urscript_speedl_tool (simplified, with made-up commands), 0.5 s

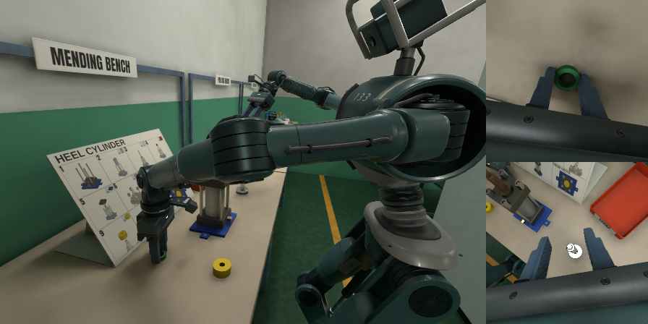R 21 114 930, -55 77 -33, -52 0 86, 46. L -195 417 507, 0 100 -1, -8 -1 -100, 33. Base. Camera 430, 2 30 95, 100 -5 0

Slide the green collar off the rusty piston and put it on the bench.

right: speedl(in_tool([0.000, 0.000, 0.000, 0.00, 0.00, 0.00]), a=5)
right: rq_move(149)
left: speedl(in_tool([0.000, 0.000, -0.002, 0.00, 0.00, 0.00]), a=5)
left: rq_move(147)
set_base([0.000, 0.000, 0.000])
